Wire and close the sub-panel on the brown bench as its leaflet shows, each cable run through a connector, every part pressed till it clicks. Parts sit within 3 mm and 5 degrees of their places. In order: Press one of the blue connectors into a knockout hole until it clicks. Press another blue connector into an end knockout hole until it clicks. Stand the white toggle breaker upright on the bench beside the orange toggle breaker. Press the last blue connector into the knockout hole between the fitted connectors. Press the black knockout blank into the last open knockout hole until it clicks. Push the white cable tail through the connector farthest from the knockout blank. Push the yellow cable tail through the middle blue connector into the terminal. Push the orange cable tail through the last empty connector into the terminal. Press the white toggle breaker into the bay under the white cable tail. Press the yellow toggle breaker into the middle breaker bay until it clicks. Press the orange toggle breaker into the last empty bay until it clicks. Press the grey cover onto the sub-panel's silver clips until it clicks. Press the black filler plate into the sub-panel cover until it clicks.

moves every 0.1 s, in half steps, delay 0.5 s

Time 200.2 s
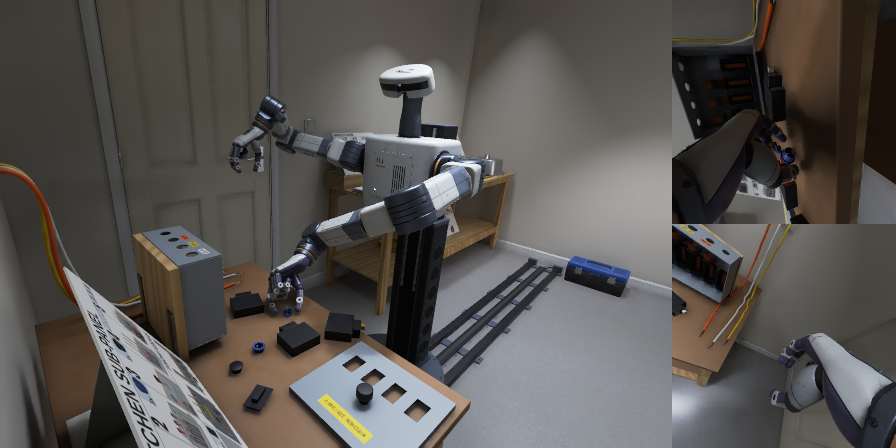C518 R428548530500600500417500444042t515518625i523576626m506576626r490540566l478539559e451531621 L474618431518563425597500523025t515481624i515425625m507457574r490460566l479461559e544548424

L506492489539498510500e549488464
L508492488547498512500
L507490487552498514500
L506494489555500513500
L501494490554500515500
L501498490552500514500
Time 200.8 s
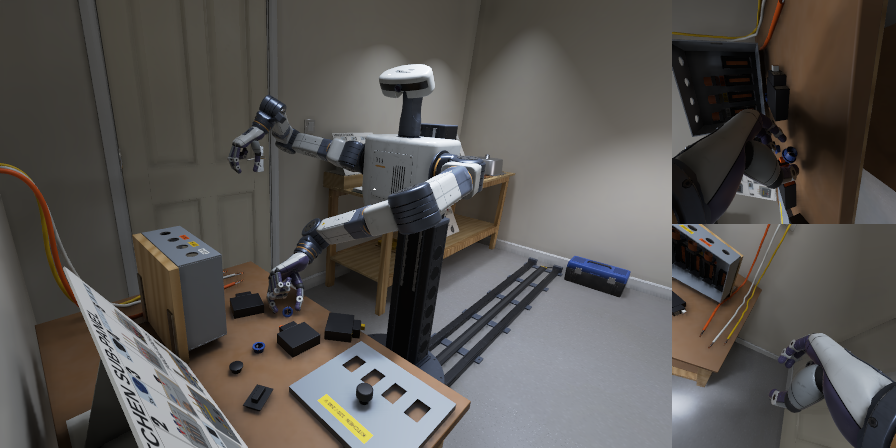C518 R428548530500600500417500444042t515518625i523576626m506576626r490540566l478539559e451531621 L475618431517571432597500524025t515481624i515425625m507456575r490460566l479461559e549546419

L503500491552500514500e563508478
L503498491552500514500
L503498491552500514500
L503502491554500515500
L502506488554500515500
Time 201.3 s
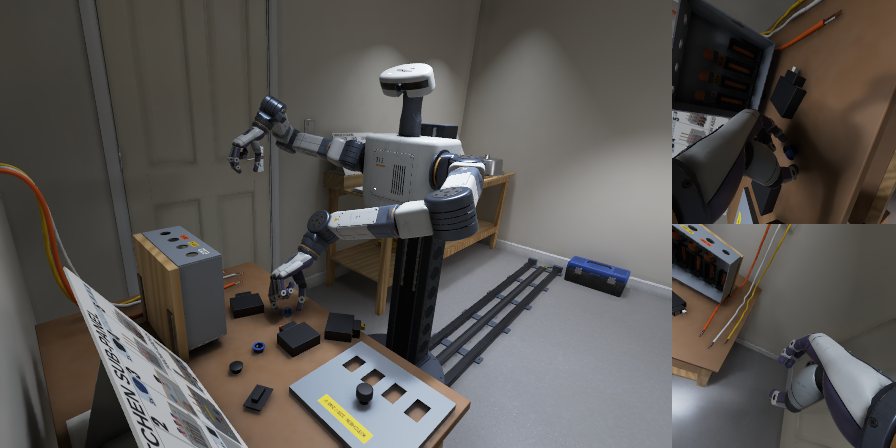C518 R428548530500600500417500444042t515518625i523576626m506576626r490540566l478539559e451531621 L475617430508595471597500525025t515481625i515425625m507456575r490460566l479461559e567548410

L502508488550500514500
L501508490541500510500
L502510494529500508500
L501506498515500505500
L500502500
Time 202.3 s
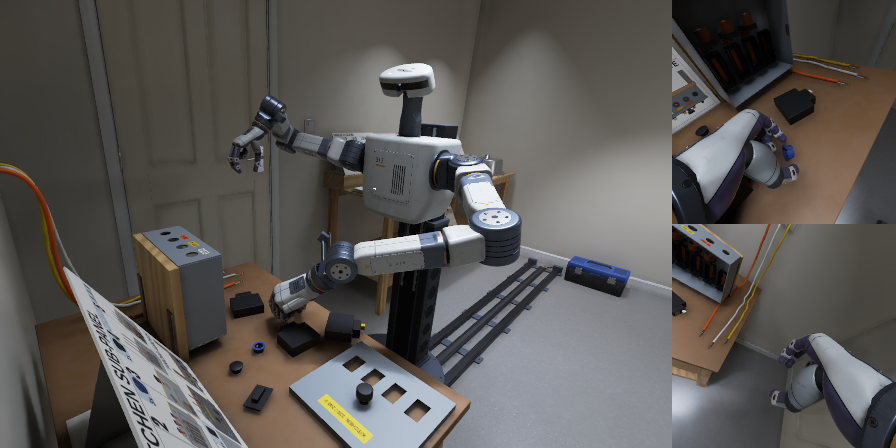C518 R428548530500600500417500444042t515518625i523576626m506576626r490540566l478539559e451531621 L476618428489590542597500525025t515481625i515425625m507456575r490460566l479461559e585557407

hold
Lt500495500i500505500
Lt500495500i500505500
Li500505500
Lt500496500i500505500
Lt500495500i500505500
Li500505500
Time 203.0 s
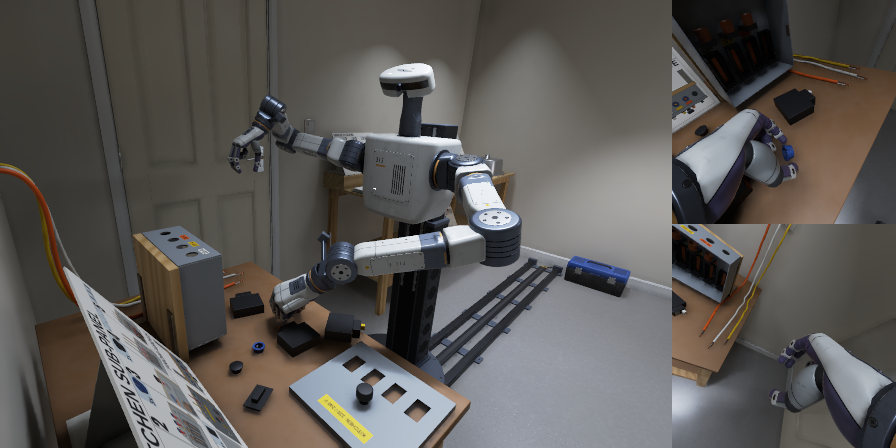C518 R428548530500600500417500444042t515518625i523576626m506576626r490540566l478539559e451531621 L476618428489590542597500525019t515477624i515430625m507456575r490460566l479461559e585556407

Lt500498499i500503499
Lt500496498i501505498m500500497r500499498l500500498
Lt500495498r500500497
Lt500493499i501506499m500500497r500500497l500500497
Lm500500497r500500497
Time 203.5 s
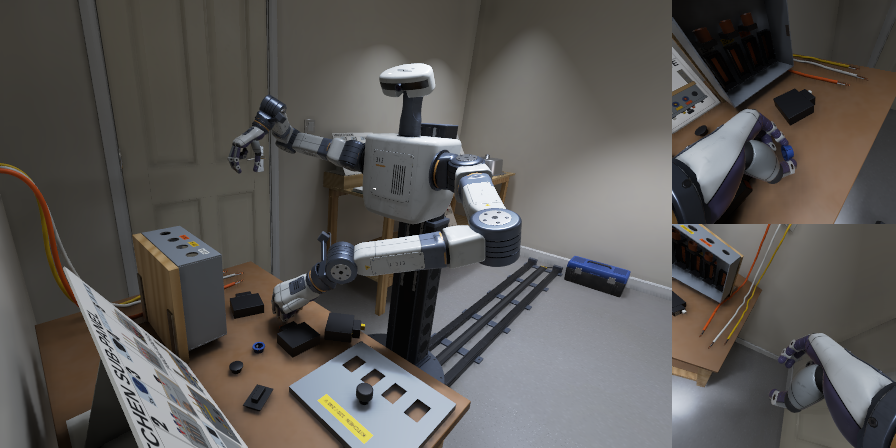C518 R428548530500600500417500444042t515518625i523576626m506576626r490540566l478539559e451531621 L476618428489590542597500525011t515471625i515435626m507456575r490460566l479461559e585556407

Lt500496499m500500497l501499498
Lt500496499m500500497r500499498
hold
L500494500i500504499
L499484502496500499500
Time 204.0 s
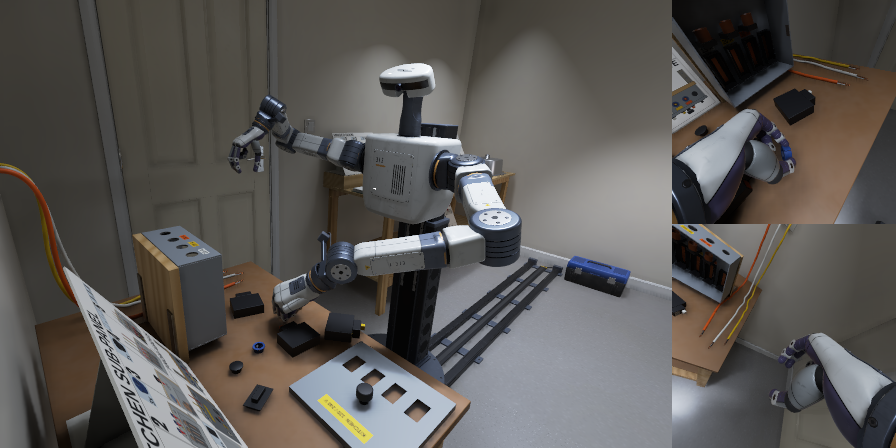C518 R428548530500600500417500444042t515518625i523576626m506576626r490540566l478539559e451531621 L476618428489590542597500525008t515470624i516438625m507456571r490460563l478460557e585556407

L499480504485500495500
L499488508467500491500e476454496
L499494510455500488500e466454499
L497498509450500486500
L497500509450500486500
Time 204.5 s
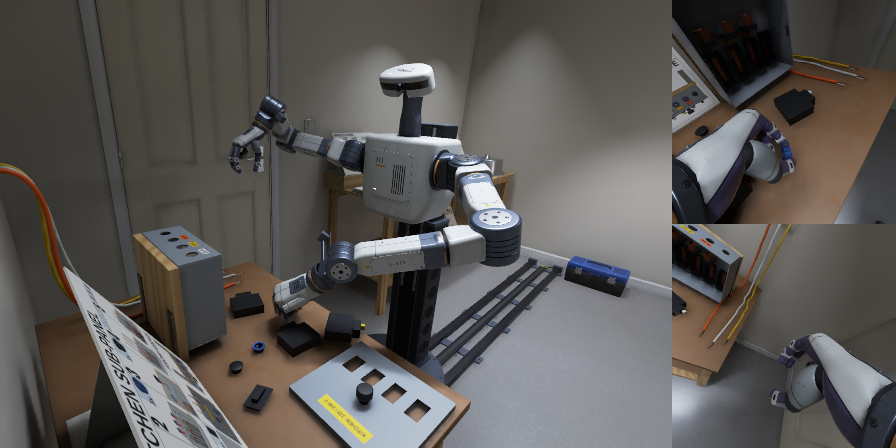C518 R428548530500600500417500444042t515518625i523576626m506576626r490540566l478539559e451531621 L476617428489590541597500525008t515470624i515438625m507456568r490459561l479459555e585556407

L497502509450500486500
L497502509450500486500
L497502509448500486500t501495499i501505499
L497502509448500486500t501494499l500500499
L497504509448500486500i501506498m500500499r500499499e431488528
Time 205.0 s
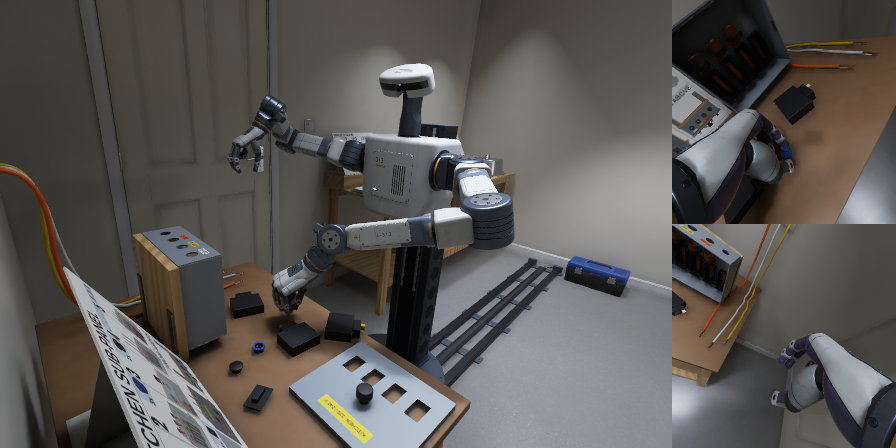C518 R428548530500600500417500444042t515518625i523576626m506576626r490540566l478539559e451531621 L476616429499600507597500525008t515470624i515438625m507456568r490459561l479459555e577547407

L499506510450500486500l500500499e429488532
L499506510450500486500r500499499e427492538
L499510508453500488500t500495499i500504499
L498516506461500490500r499500500
L499520504473500493500
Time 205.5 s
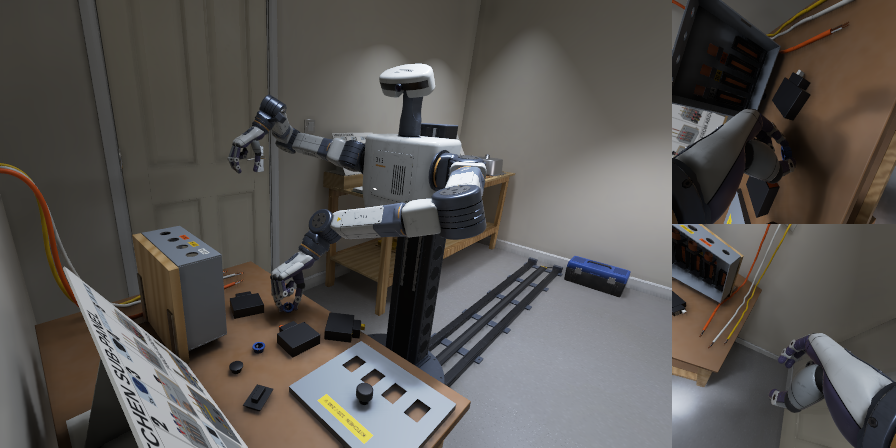C518 R428548530500600500417500444042t515518625i523576626m506576626r490540566l478539559e451531621 L475616429510592463597500525008t515470624i516438625m507456568r490459560l479459554e562544412

L499516502m500500501
L500510500t501496499l500500501
hold
hold
hold
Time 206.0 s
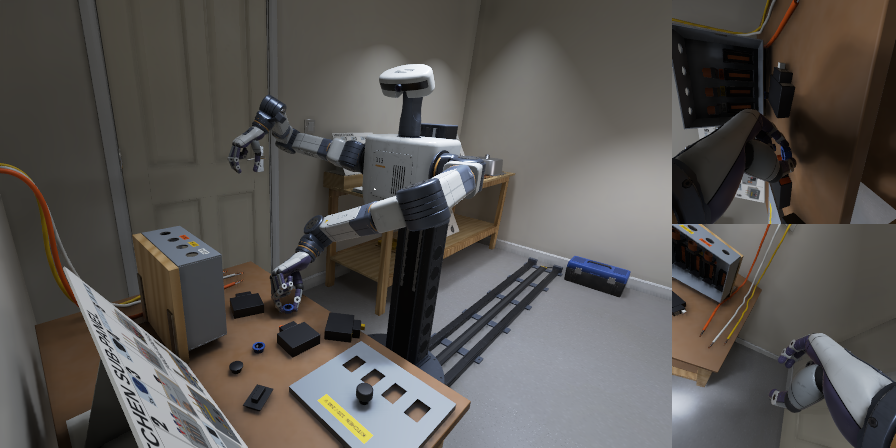C518 R428548530500600500417500444042t515518625i523576626m506576626r490540566l478539559e451531621 L475618430517573434597500525008t515470624i515438625m507456567r490458560l479459554e549544419

Lt500498500i500502500
Lt500499500i500500501
Lt500502500i500498500
Lt500505500i500496499
L500500500t500511500i500489499m500500502r500501501l500501501
Lt500510500m500501503r500502503l500500502
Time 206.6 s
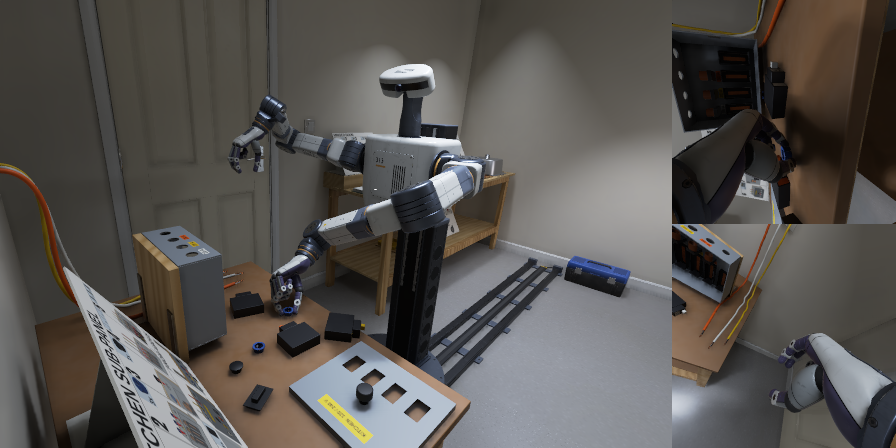C518 R428548530500600500417500444042t515518625i523576626m506576626r490540566l478539559e451531621 L475620430518571432597500525008t515470624i515438625m507456568r490458560l478459555e547546421

Lt500506500m500501504l500500502
Lm499500504r500501503
Ll501500502
Lr500500502
Lm500500501r500500502
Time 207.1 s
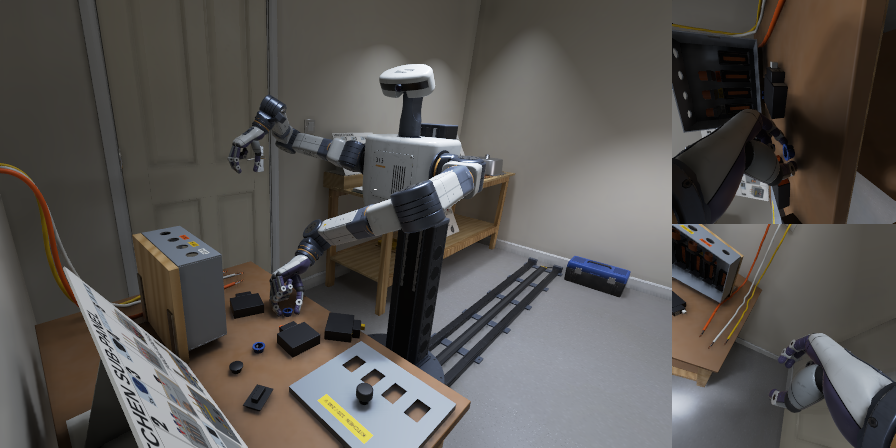C518 R428548530500600500417500444042t515518625i523576626m506576626r490540566l478539559e451531621 L475620430518571432597500525023t515479625i515427625m507456570r490459561l478460556e547546421

Ll500501501
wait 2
L499492504
L497476509
L497462516
L496456518e492470504
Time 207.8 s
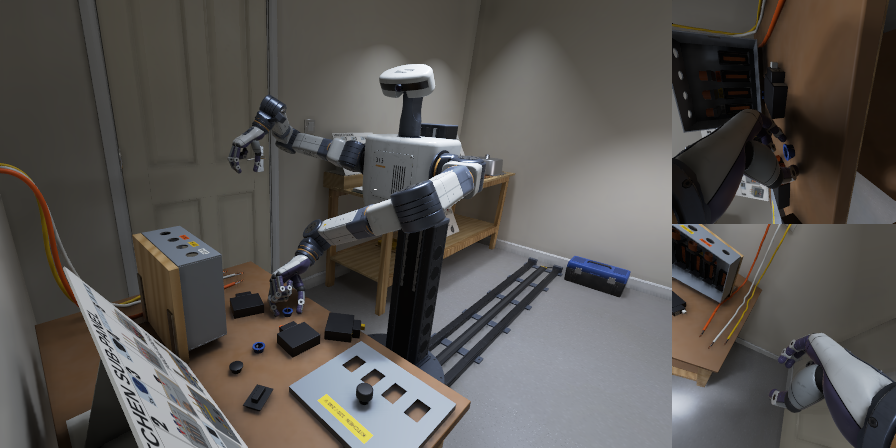C518 R428548530500600500417500444042t515518625i523576626m506576626r490540566l478539559e451531621 L475620430518571432597500525026t515481625i515425625m506457574r490460566l478461559e547546421

L497466514e495474502
L497482508
hold
hold
hold
R509512480 L514482490503494503500
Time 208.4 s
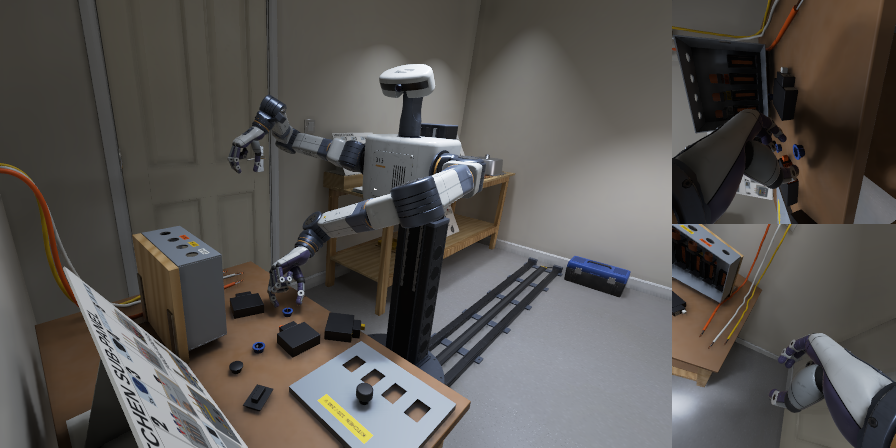C518 R428548530500600500417500444042t515518625i523576626m506576626r490540566l478539559e451531621 L475612433518571432597500525026t515481625i515425625m506457574r490460566l478461559e546541422

R521524459500498500500 L531462479508486507500
R532538433 L550440467514478514500
R540546419500496500500 L563428459517472517500
R545554410500496500500 L569418455517470519500e583458457
R545556410500496500500 L569418456517470517500
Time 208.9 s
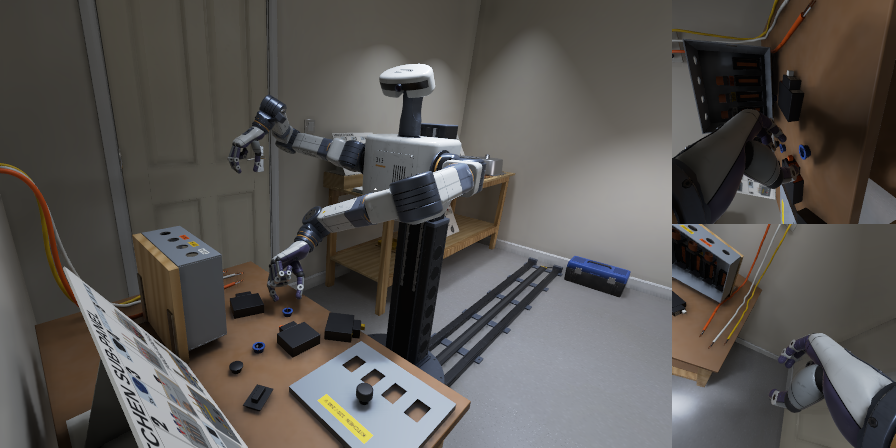C518 R428549529500600500417500444042t515518625i523576626m506576626r490540566l478539559e451531620 L475610433518571432596500527026t515481625i515425625m506457574r490460566l478461559e547540421

R543554409500496500500 L569418456519468517500
R542554411500494500500e470490405 L570418457519468517500
R542552411498494499500e476494407 L569420455517470517500
R544554412e480496400 L571420455517470517500
R545554410498496499500 L570418457519468517500
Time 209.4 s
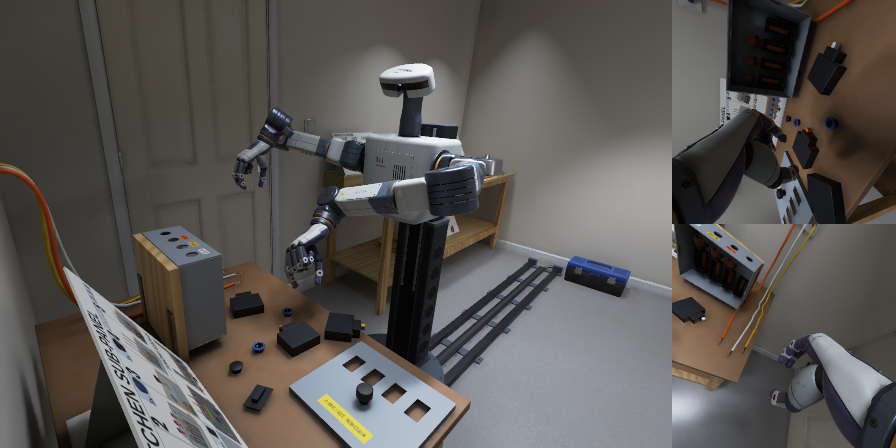C518 R438560509500600501419500442042t515518625i523576626m506576626r490540566l478539559e442527604 L490592424521582447587508548026t515481625i515425625m506457574r490460566l478461559e565532411

R542552411499494502500 L569420456520468516500
R542554413 L569420456520470516500e589476502
R543554414500496500500 L569420456517470517500
R544554412498496499500 L570418457517468517500
R544552412498496499500 L570422457517468517500
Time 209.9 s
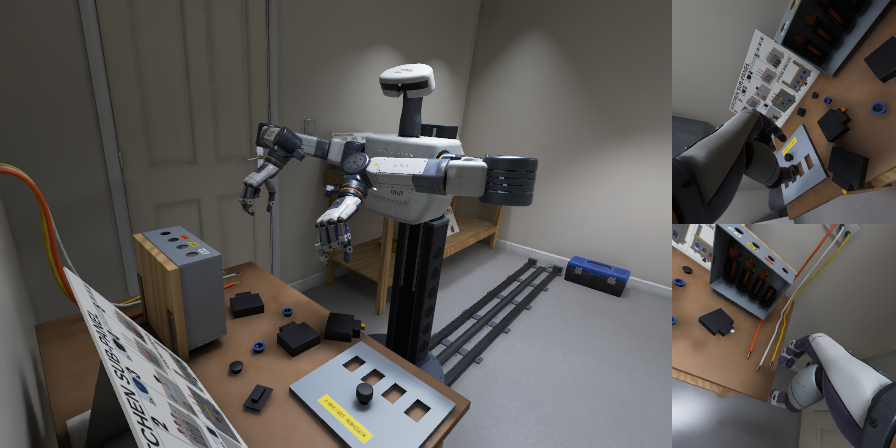C518 R449574486500600500421500439042t515518625i523576626m506576626r490540566l478539559e436526579 L508572414518593468569511571026t515481625i515425625m506457574r490460566l478461559e589526406

R542554411500496500500 L573420456519470517500
R542554411500494500500 L570424457517470517500
R542554411 L556438467514476514500
R544554412497496501500 L538456477509484510500
R542554411497496501500 L519476488505492504500
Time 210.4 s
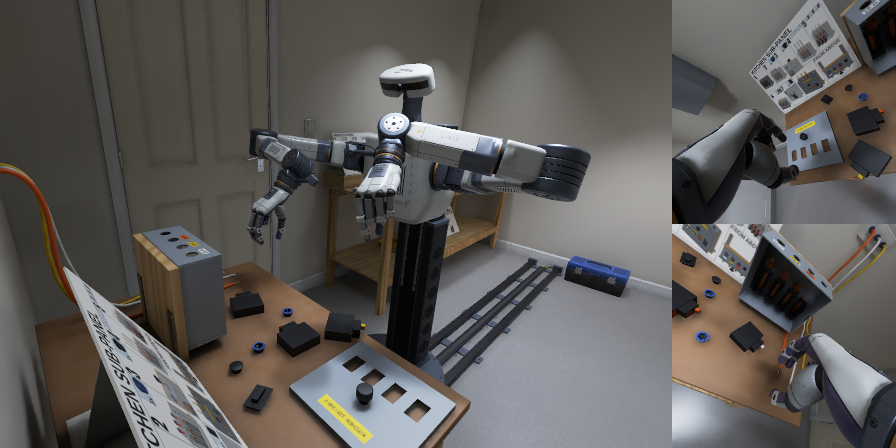C518 R460588463500600500424500435042t515518625i523576626m506576626r490540566l478539559e437531552 L526552404510599488546506589026t515481625i515425625m506457574r490460566l478461559e611522407

R541552415498494499500 L506492496502496501500
R534542429
R523528453499498502500
R511514476 L500500500
hold
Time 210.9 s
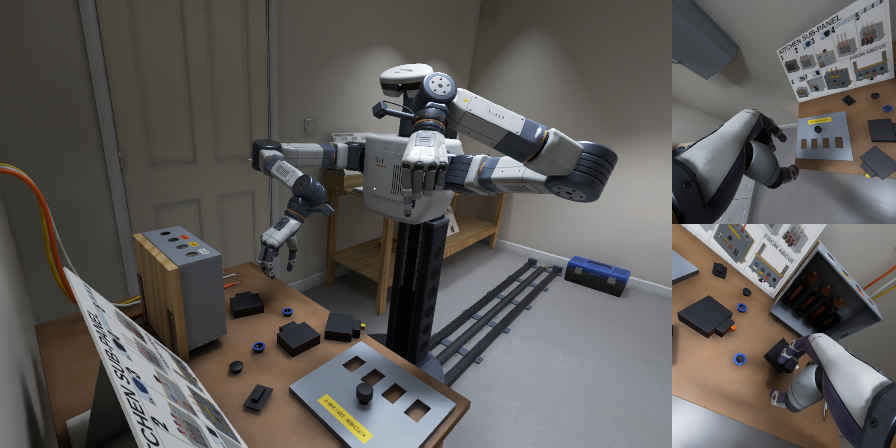C518 R470602441500600500426500433042t515518625i523576626m506576626r490540566l478539559e446539528 L538538397500600500529500596026t515481625i515425625m506457574r490460566l478461559e621522409

R500500500
hold
hold
R500512500
R500524500
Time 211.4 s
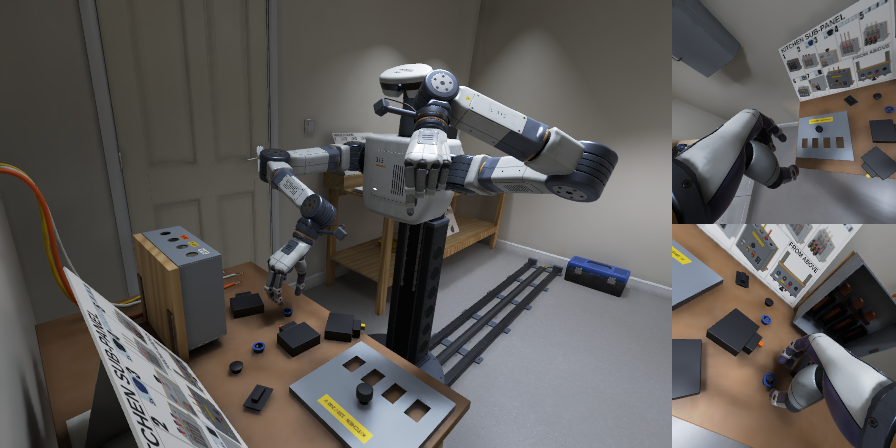C518 R476608430500600501428500431042t515518625i523576626m506576626r490540566l478539559e453543518 L538538396500600500528500596026t515481625i515425625m506457574r490460566l478461559e621522409

R499534502
R497536501
R499536502
R500532500
R500522500
R500514500
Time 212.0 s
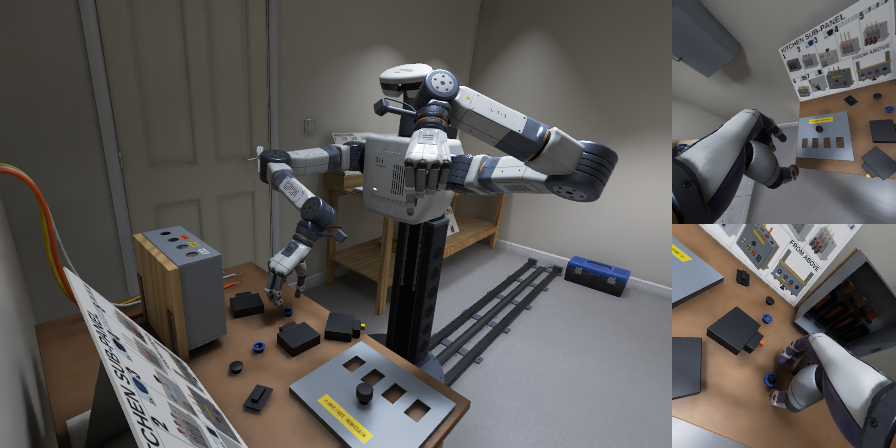C518 R476611430500600500428500431042t515518625i523576626m506576626r490540566l478539559e453545518 L538538396500600500528500596026t515481625i515425625m506457574r490460566l478461559e621522409

R500506500
R500504500
Ri501500500
hold
hold
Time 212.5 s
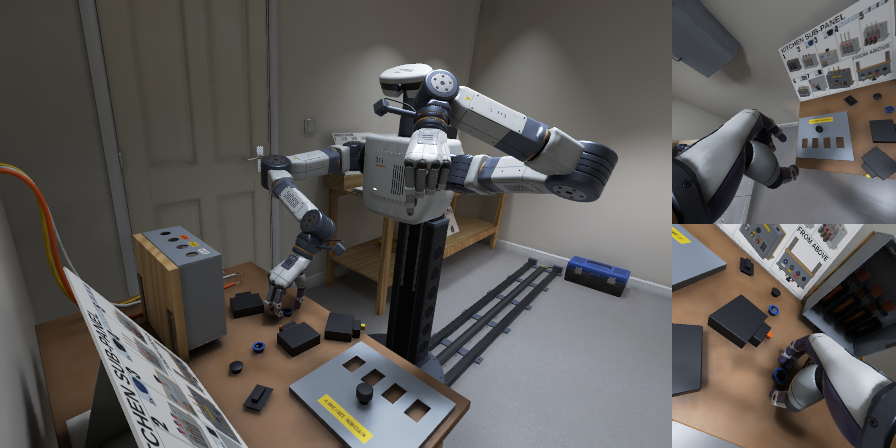C518 R476619430500600500428500431042t515518625i523576626m506576626r490540566l478539559e454549518 L538538396500600500528500596026t515481625i515425625m506457574r490460566l478461559e621522409

R500500500t501505500i500494500m500494500
R500496500
R500494500t500506500i500494500m500494500
Rt500505500i500494500m500494500
Rt500505500i500494500m500494500
Rt500505500i500494500m500494500
Rt500505500i500494500m500494500
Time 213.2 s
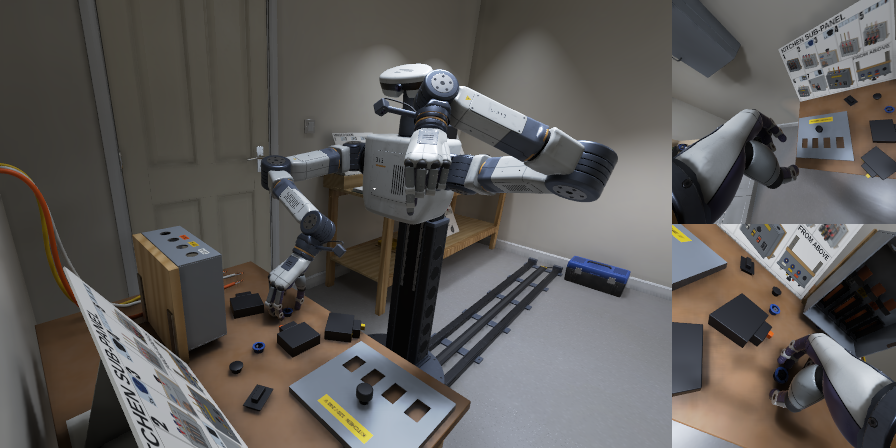C518 R476619430500600500428500431037t515520625i524573626m506573626r490540566l478539559e454549518 L538538396500600500528500596026t515481625i515425625m506457574r490460566l478461559e621522409

Rt500501499i500498499m500499499
Rt500506498i499497498m500498498r500500499l501500499
Rt501508498i499498499r500500497l501500497
hold
Rr500500497l500500497
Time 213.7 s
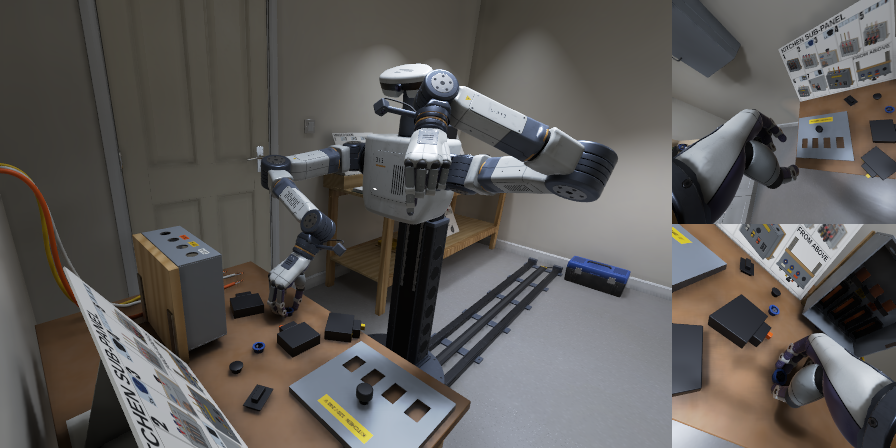C518 R476618430500600500428500431022t515527625i524564626m506564626r490540566l478539559e454549518 L538538396500600500528500596026t515481625i515425625m506457574r490460566l478461559e621522409

Rt500506499i499496499m500497499r500500497l500500498
R498488499t500505499l500501498
R496464499
R486436497r500501498l500501498
R472416494
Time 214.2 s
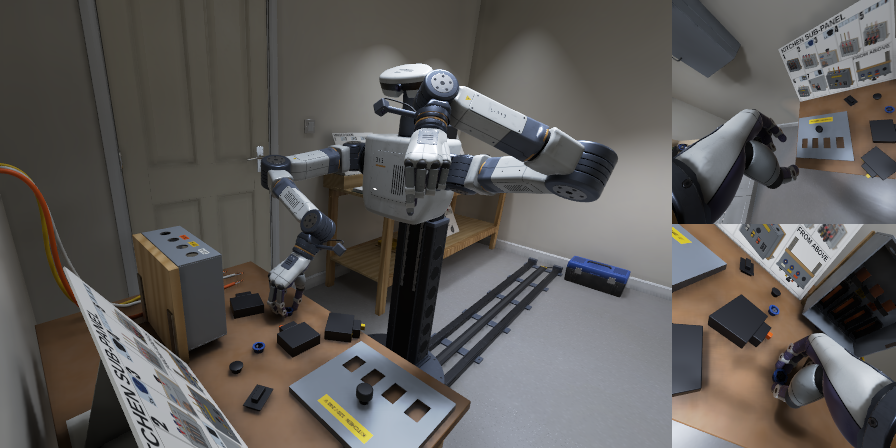C518 R476618430500600500428500431021t515528624i524564626m506564625r490540563l479539556e454548518 L538538396500600500528500596026t515481625i515425625m506457574r490460566l478461559e621522409

R458404492
R452398487
R450400486
R450402486
R445404487
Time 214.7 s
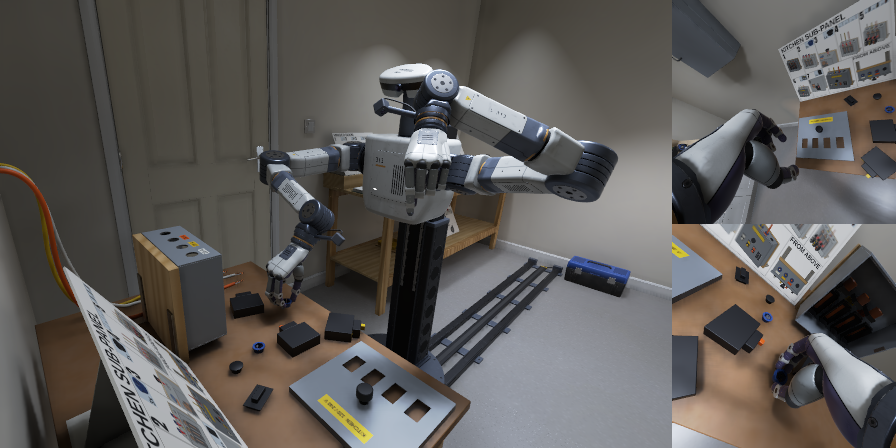C518 R473607429500600500428500431021t515528624i524563626m506564625r490541560l478541554e452542519 L538538396500600500528500596026t515481625i515425625m506457574r490460566l478461559e621522409

R441406487
R435412485
R431416484
R425424484
R419430482
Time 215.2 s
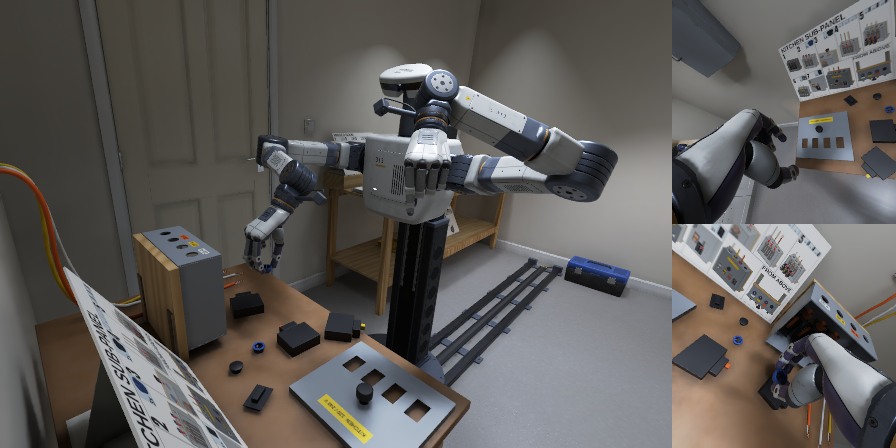C518 R462585427500600500428500431021t515528624i524563626m506564625r490541559l478541553e451532522 L538538396500600500528500596026t515481625i515425625m506457574r490460566l478461559e621522409

R409446481
R402462478
R400486477
R398506477
R416520481
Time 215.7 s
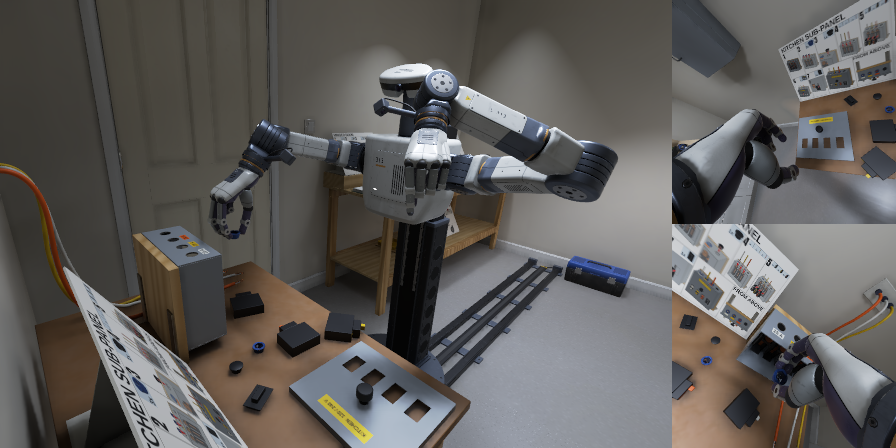C518 R442562422500600501428500431021t515528624i524563626m506564625r490541559l478541553e452522522 L538538396500600500528500596026t515481625i515425625m506457574r490460566l478461559e621522409

R451526489
R480522495
hold
R500504500
hold
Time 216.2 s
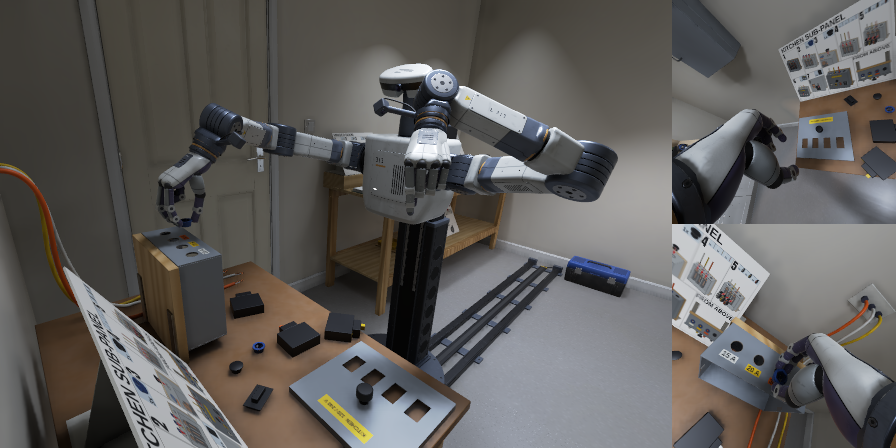C518 R418558417501600501428501431021t515528624i524563626m506564625r490541559l478541553e460523512 L538538396500600500528500596026t515481625i515425625m506457574r490460566l478461559e621522409

hold
R500508500
R500514500
R500518500
R500518500
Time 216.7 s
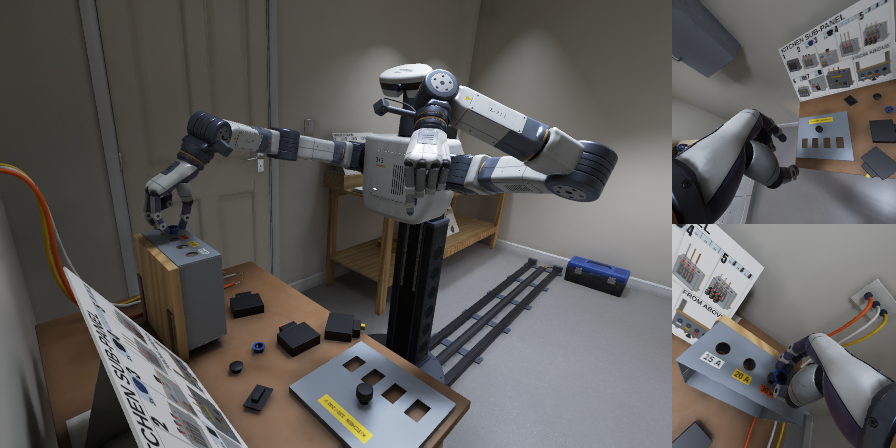C518 R415561417500600500428500431021t515528624i524563626m506564625r490541559l478541553e461525511 L538538396500600500528500596026t515481625i515425625m506457574r490460566l478461559e621522409

R500514500
R501508498
R500504500
hold
hold
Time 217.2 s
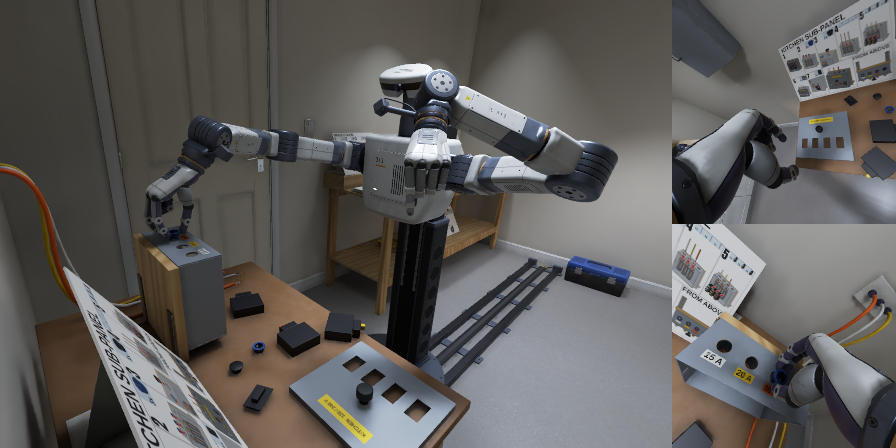C518 R415564417500600500428500431021t515528624i524563626m506564625r490541559l478541553e460526511 L538538396500600500528500596026t515481625i515425625m506457574r490460566l478461559e621522409

hold
Rt500503500i500498500m500499500
Rt500499500i500499500m500499500
Rt500498500i500502500m500502500
Rt500495500i500504500m500504500
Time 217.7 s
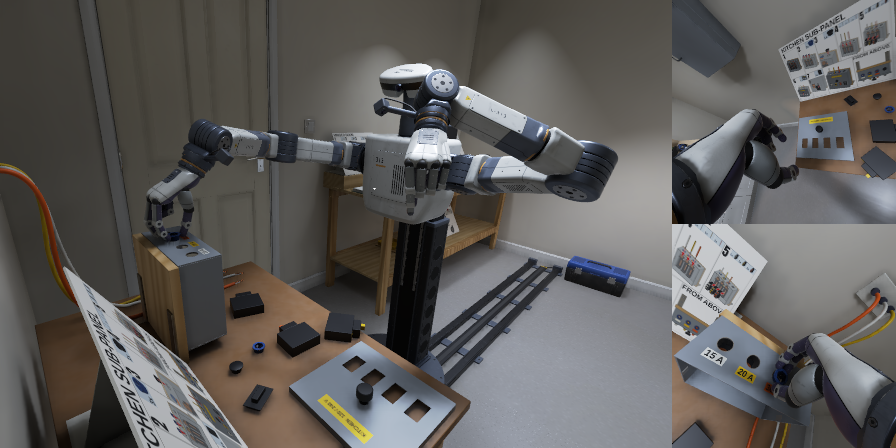C518 R415565417499600500428500431020t515528624i524563625m506564625r490541559l478541553e460527512 L538538396500600500528500596026t515481625i515425625m506457574r490460566l478461559e621522409

Rt500494500i500507500m500506500r500500502l500500501
Ri500507500l500500503
Rt500496500i500506500
Rt500499500i500504499r500500502
R498494499r500500502l500500502
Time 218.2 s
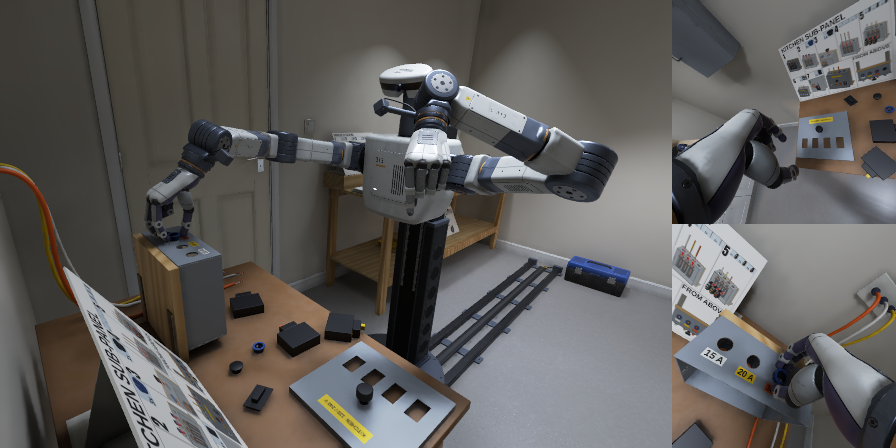C518 R415565417500600500428500431025t515526624i524565626m506566625r490541559l478541553e460527512 L538538396500600500528500596026t515481625i515425625m506457574r490460566l478461559e621522409

R500484500i500499500r500500502
R501480498t500502500i500497501r500500502
Rr500500502l500500501
Ri500498500r500500502
hold
